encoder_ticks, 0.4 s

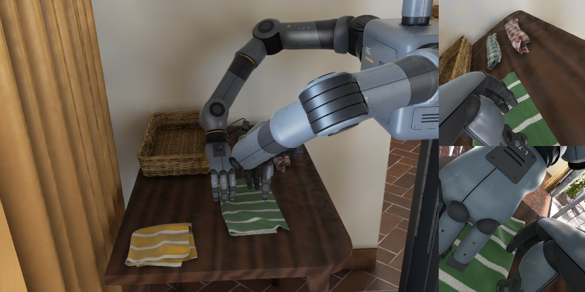R joints 81 48 -107 84 -37 35 101, 510 -10 43, 0 0 -100, -7 100 0, 44, tips 17 17 123, 26 77 125, 6 77 125, -15 77 121. L joints 81 52 -107 104 -68 23 140, 409 -16 40, -1 2 -100, -6 100 2, 43, tips 17 -17 124, 26 -77 125, 6 -77 125, -15 -77 121. Torso joints 614. Base. Camera 538 1063 648, -1 -92 -40, -100 3 -4
2965,2596,829,3007,1622,2444,3195,44,17,17,123,26,77,125,6,77,125,-15,77,121,2974,2644,835,3231,1275,2306,3639,43,17,-17,124,26,-77,125,6,-77,125,-15,-77,121,614,0,0,2048

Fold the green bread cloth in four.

2936,2580,832,2987,1622,2434,3167,43,17,17,123,27,76,125,6,77,125,-16,77,121,2947,2618,830,3202,1270,2291,3622,43,17,-17,124,27,-77,125,6,-76,125,-16,-77,121,614,0,0,2048
